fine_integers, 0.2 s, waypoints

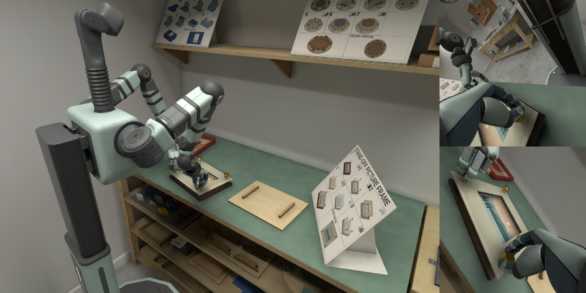R 364 -98 927, 1 0 -100, 96 27 1, 17, tips 16 24 105, 20 52 105, 6 56 106, -8 34 53. L 371 115 929, 0 0 -100, 41 91 0, 3, tips 21 -36 101, 19 -49 105, 5 -54 106, -8 -36 47. Base. Camera -276 -909 1617, 62 65 -43, 72 -69 -1
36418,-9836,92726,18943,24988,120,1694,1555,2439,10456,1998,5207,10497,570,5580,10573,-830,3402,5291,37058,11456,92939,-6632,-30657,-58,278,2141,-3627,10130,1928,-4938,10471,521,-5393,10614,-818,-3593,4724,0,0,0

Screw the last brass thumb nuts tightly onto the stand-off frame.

36538,-10086,92827,18944,25000,36,1776,1555,2277,10458,1985,5331,10494,466,5631,10573,-827,3417,5180,37476,11430,92923,-6595,-30719,-103,2192,1238,-2022,10432,2029,-5898,10524,522,-5894,10515,-818,-3444,5221,7,5,1
